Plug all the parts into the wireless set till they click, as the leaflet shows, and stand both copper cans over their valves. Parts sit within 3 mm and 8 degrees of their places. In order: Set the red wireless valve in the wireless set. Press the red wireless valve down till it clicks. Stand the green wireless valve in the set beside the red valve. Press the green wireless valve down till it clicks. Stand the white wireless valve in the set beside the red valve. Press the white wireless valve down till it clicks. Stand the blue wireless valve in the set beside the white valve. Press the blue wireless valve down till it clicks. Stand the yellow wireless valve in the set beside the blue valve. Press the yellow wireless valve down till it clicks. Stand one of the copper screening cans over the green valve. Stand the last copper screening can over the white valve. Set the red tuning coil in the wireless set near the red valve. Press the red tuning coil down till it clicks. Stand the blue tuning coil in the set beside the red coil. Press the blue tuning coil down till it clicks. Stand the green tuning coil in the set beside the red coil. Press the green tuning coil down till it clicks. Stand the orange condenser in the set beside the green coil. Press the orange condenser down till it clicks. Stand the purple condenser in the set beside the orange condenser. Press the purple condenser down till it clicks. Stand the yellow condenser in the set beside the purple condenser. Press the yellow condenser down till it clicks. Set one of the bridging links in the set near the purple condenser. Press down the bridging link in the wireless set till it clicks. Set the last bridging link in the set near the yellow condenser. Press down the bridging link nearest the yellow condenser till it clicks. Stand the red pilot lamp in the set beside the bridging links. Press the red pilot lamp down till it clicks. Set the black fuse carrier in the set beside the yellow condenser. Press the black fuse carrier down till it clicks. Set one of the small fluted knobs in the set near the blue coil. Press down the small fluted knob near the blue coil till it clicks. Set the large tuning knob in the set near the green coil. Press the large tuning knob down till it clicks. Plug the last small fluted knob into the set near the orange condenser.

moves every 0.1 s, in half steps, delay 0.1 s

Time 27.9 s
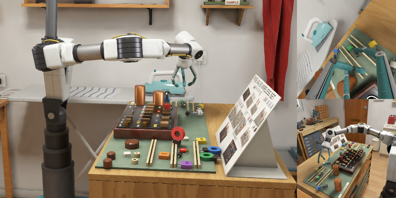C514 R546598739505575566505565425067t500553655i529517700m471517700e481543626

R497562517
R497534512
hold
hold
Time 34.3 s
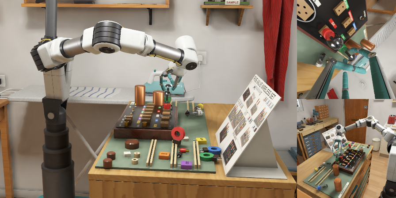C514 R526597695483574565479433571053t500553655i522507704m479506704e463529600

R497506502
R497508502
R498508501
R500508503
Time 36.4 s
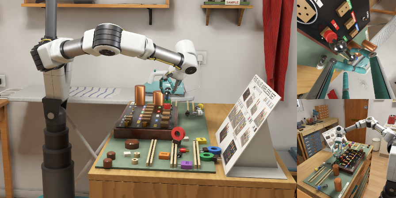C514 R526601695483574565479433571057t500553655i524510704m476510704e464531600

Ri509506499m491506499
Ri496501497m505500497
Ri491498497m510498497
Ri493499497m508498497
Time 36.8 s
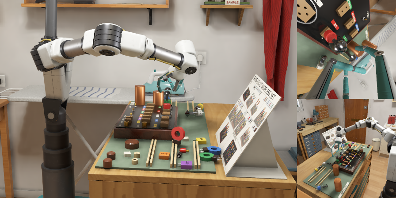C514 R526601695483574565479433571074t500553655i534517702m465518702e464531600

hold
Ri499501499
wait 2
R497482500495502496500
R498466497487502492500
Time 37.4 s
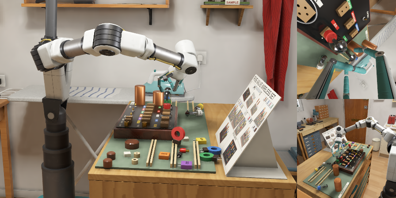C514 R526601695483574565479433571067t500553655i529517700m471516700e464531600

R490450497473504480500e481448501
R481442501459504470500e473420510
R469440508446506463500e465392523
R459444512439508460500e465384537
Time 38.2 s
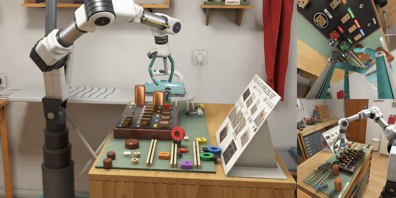C514 R520589694512596525470479593067t500553655i529517700m471517699e456505607

R490518503487500492500e505496511
R496512501
hold
hold
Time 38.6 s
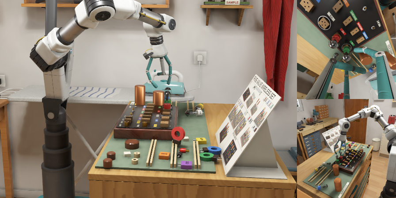C514 R519591693517597518470488595068t500553655i529517700m471517699e455501611

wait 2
R497504502
R496510501
R496514501
R498512501
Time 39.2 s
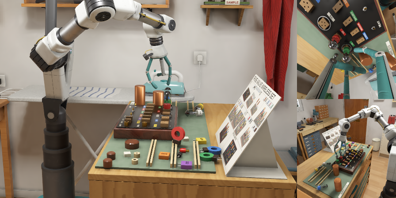C514 R518592693517597517470488595068t500553655i529517700m471517699e455501611

R498512501
R498512504
R497514502
R497514502m501500501
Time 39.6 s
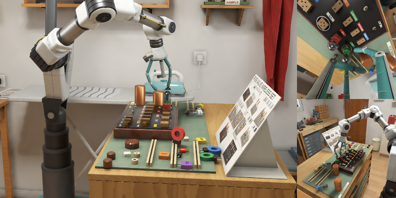C514 R518594693517597518470488595068t500553655i529517700m471517699e456502611

R498518501m501499502
R498522501m503499503
R498526501m505498503
R497528500m507497503
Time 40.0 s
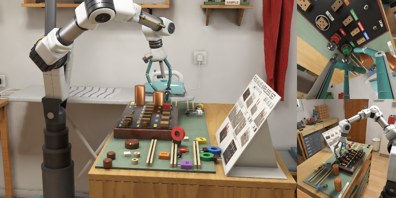C514 R518595694518596519470487594068t500553655i529517700m470516699e456502610

R498530501m506499504
Rm506500504
Rm506501504
Rm505503503
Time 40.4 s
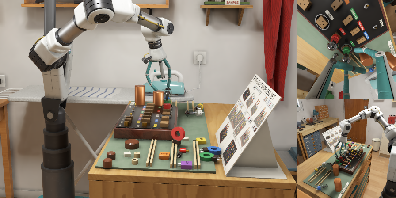C514 R518595694520596520470486594067t500553655i529517700m471515700e456503609

Rm504504503
R497530500m504505502
R497520500m503506502
R496502501m502506502
R497474502492494506500m502506502
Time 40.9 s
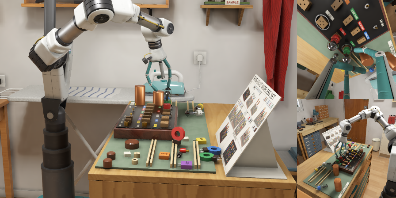C514 R519595693520596520470486594067t500553655i529517700m471517699e456503609

R495440504493486500500m501504502
R496412505494476495500m501501500
R497402502497468490500m499496499
R511418502498462487500m499495499
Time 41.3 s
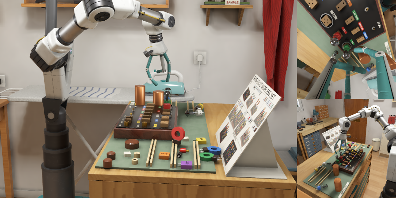C514 R518586694519596519462490592068t500553655i529517700m473521701e454501610

R537442508497458485500m499497499
R569464514495448479500e521518509
R601480521493434473500e540532518
R618496523491422464500
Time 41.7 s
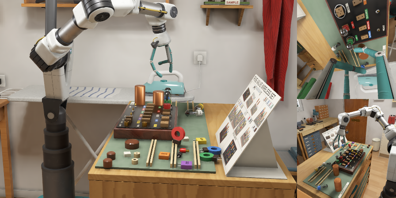C514 R526577695522595522439496579067t500553655i529517700m472517700e454501609

R624514524489416461500
R608538520488416459500
R586564517488420459500
R559592510487424458500
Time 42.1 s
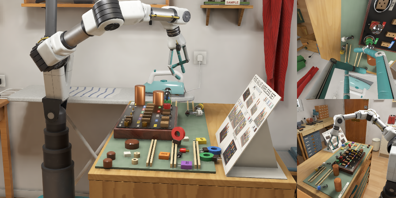C514 R545580698529591529411515544067t500553655i529517700m472517700e463509612

R534620505484424454500
R514634505483428456500e512584462
R505634506484434460500e509576469
R503616508487450468500e510566480
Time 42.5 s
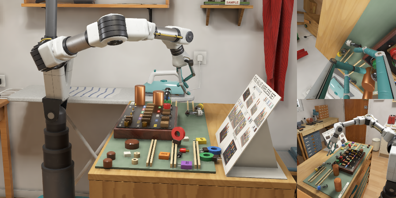C514 R552598699537586535408538503067t500553655i529517700m472517700e467522609

R504592509492468479500
R503562510
R503532508
R499512506499498498500
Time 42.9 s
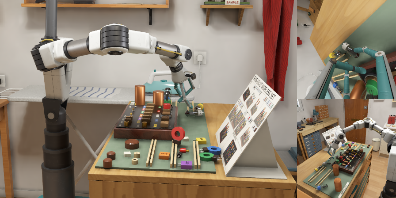C514 R553613701540583538414548485067t500553655i529517700m472517700e469531607

hold
hold
hold
R500504503
R502512503
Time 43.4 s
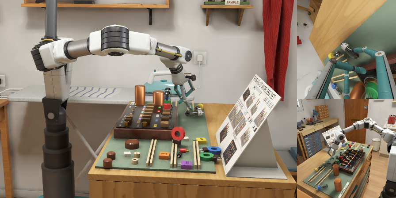C514 R553614701540583538414549484067t500553655i529517700m472517700e469532607

R505524506498498501500
R507534507
R507540510
R507542510500498500500
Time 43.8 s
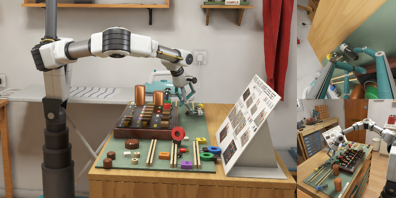C514 R554618702539584538414548483067t500553655i529517700m472517700e470534608

R507536510
R504528509
hold
hold
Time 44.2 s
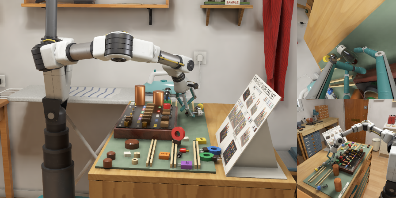C514 R556624703539584538414548483067t500553655i529517700m472517700e472538609

hold
hold
Ri482490501m516490501
Ri483490501
Ri482490500m517489500
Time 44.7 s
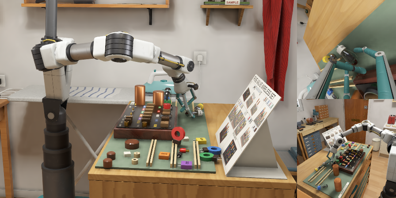C514 R556625703539584538414548483063t500553655i526515700m474516700e473538610

Ri477490496m522490497
Ri475492494m524492495
Ri476494495m524495495
Ri477497495m523498495
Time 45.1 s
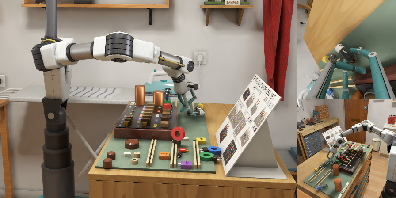C514 R556625703539584538414548483052t500553655i521506703m478506704e473538610

hold
hold
R498478501501504502500
R498454501505508504500
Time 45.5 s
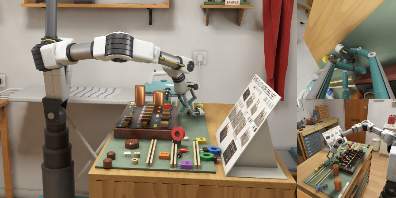C514 R556625703539584538414548483052t500553655i521506704m478507704e473538610

R497418502516524508500
R495388504529542516500e475456479
R495362504543564526500e468444476
R493350500553576533500
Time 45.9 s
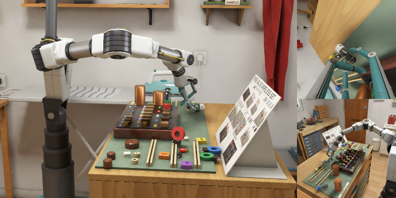C514 R556614703540582540411545496052t500553655i521506704m478507704e471534608

R485358489557580538500
R470376472559578541500
R449402446562580544500
R431424424567582548500
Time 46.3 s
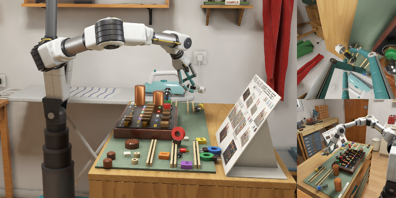C514 R554592702543577546413522545052t500553655i521506704m478507704e464525603

R416450408570584553500
R408470396574584558500e369524387
R404484391576584561500e359542390
R402494388576580561500
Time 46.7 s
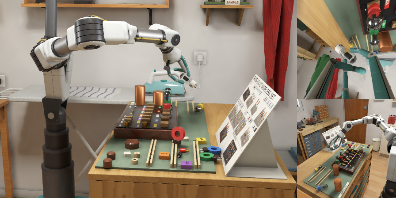C514 R543582688546570554444476579052t500553655i521506704m478507704e446525586

R400502389574574562500
R406510393569568559500
R420518410557554552500
R438530431546542543500
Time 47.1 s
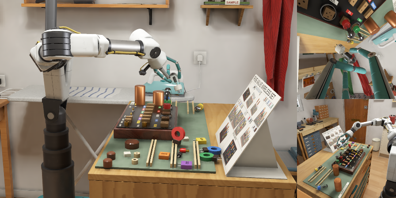C514 R527581670549562561494432573052t500553655i521506704m478507704e422535570

R461554459539534536500
R480576480534528530500
R493580493524520522500
R497570500515512514500
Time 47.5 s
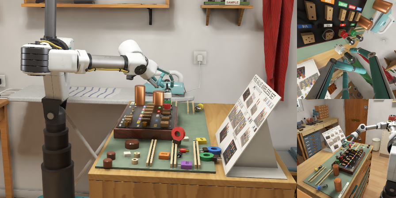C514 R519588661550557565525418552052t500553655i521506704m478507704e409545566

R498546501
hold
hold
R498500504
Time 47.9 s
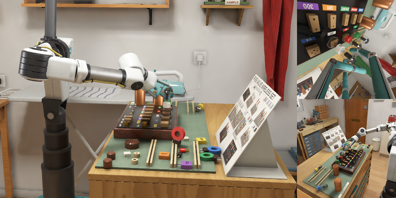C514 R519598661550556566533417545052t500553655i521506704m478507704e408548565

hold
hold
R497498502
R496502501502498499500
R496504501502496499500
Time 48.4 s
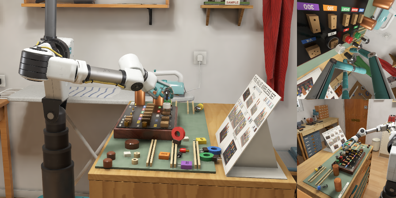C514 R519598661550556566533417545052t500553655i521506704m478507704e408548565

R498506501
R497506502
R498506504
R497506502
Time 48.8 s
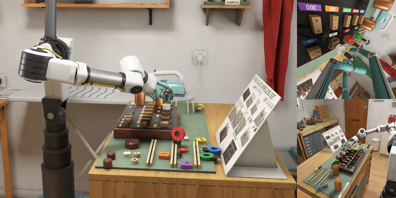C514 R519600660549555568532416545052t500553655i521506704m478507704e408549565

R497506502
R498508504
R498506504
R498506504
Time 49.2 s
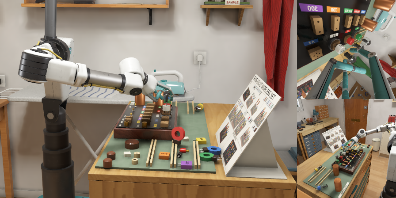C514 R519601660549555568532416545052t500553655i521506704m478507704e408549565

R497506502
R497506502
R497506502
R498506504
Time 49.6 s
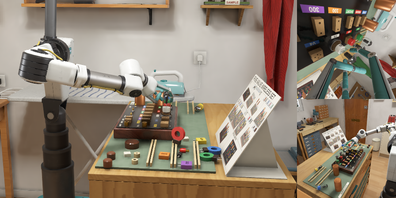C514 R519602660549555568532416545052t500553655i521506704m478507704e408550565

R500506503
R500506503
R497508502500500500500
R498508504
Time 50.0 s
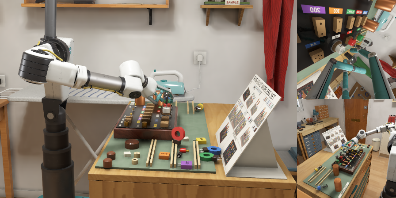C514 R519603660549555568531416545053t500553655i521507704m478508704e409550565

R500496503
R500496503
hold
hold
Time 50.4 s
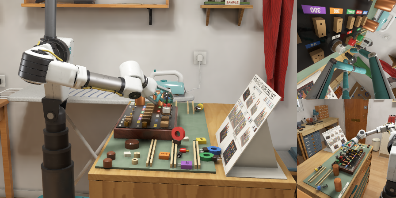C514 R519603660549555568531416545053t500553655i521508704m478508705e408550565

hold
R498498504
Ri507504500m493504500
Ri516509500m488507500
Ri520511499m483510499
Ri513508499m490506499
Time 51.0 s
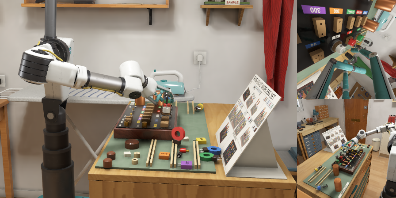C514 R519604660549555568532416545060t500553655i526511704m474511704e409550565

Ri498502497m501502497
Ri491499497m507499497
Ri491498497m506499497
Rm503500498
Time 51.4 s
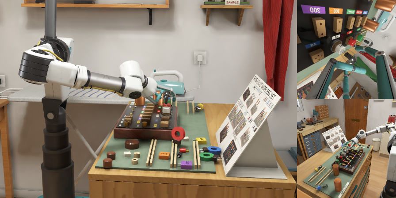C514 R519604661549555568532416545072t500553655i534517702m468516702e409550565

hold
Ri499500499
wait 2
R494484499496498501500
R493470497486496501500e498492501
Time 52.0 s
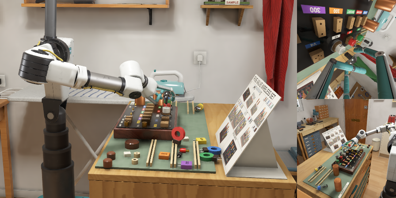C514 R519603660549555568532416545066t500553655i529516699m471516700e409550565

R490456497468494503500e515474504
R490448500447490506500e538444512
R488444504431486510500
R489444508421482513500
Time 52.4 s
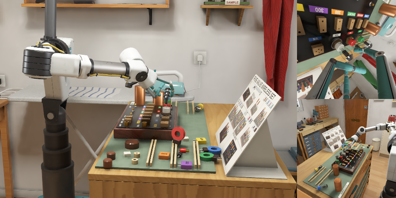C514 R517598660545567559531426561066t500553655i529516699m471516700e411546566

R488444514416480516500
R487444519418478520500e609366579
R485454523430480519500e596378586
R485466523442482519500e577400580
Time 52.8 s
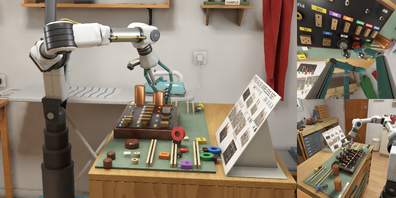C514 R515591660532590528527463589066t500553655i529516699m471516700e427527575

R487490517459486515500
R491508509473490510500
R497514502
hold
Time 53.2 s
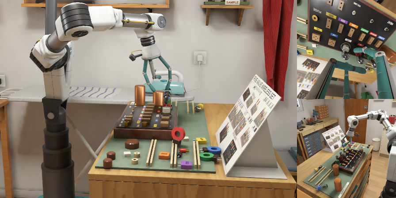C514 R513590661524597509522486597066t500553655i529516699m471516700e438513586

hold
hold
hold
R496504505
R495510504
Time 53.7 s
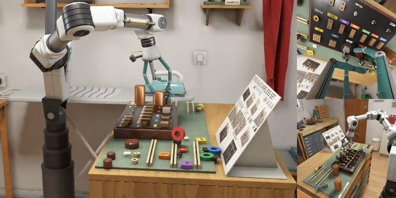C514 R513591660523597507521488597066t500553655i529516699m471516700e440513587

R495512504
R497512502
R497512502
R498512504
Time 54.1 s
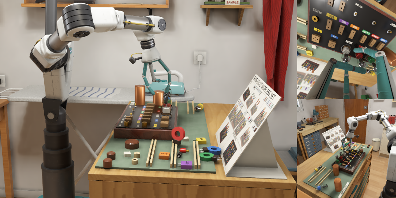C514 R512593661523597507521488597066t500553655i529516699m471516700e440514587

R498514504
R498516504m500501500
R498518501
R498522501
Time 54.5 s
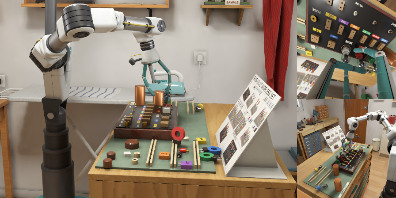C514 R512594661524597508521487597067t500553655i529516699m470516699e440514587

R498524501498500504500m503501502
R497526500m506499503
R497526500m508498504
Rm510498505
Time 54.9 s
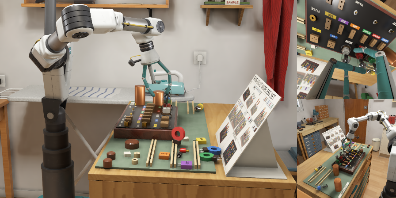C514 R512595661526596508521486597067t500553655i529516699m471516698e440515586

Rm510499505
R498528501m510500505
Rm509502504
Rm507503502
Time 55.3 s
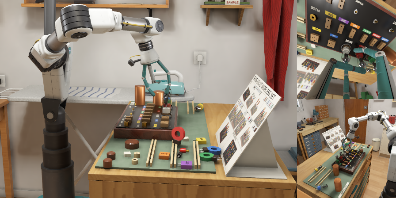C514 R513594661527596508521486597065t500553655i529516699m472515701e439515586

R498520501m506505500
R498502501m504506499
R498470501497494510500m503506498
R498430504495486506500m502506498e493478507
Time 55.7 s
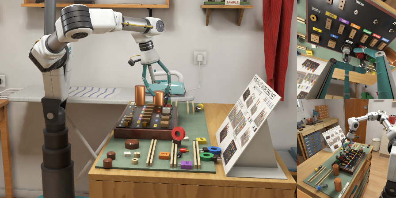C514 R513594660526596508521487597066t500553655i529516699m473517700e439515586

R495402511496478501500m498501498e486470508
R494402522495472496500m496496500
R496426545495466496500m497495501
R500452579493458493500
